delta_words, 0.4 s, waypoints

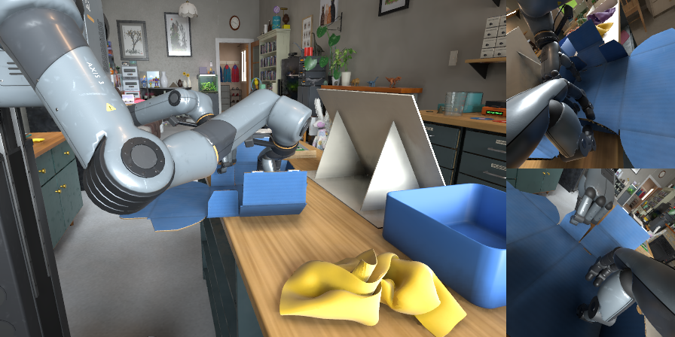R 37 269 756, 0 100 4, -22 -4 98, 41, tips 16 18 124, 26 76 124, 6 75 125, -15 76 121. L -93 255 855, 6 100 -6, -70 9 71, 0, tips 12 -33 107, 24 -53 109, 6 -45 63, -14 -43 57. Base. Camera 1096, 0 27 96, 100 1 0

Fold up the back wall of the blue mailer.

R down 16 near 1 tipaway 0 close 1t500500500i500500500m500500500r500500500 L up 1 away 2 cw 15 open 14t504508500i501486500m500501508r500502509 B500500500
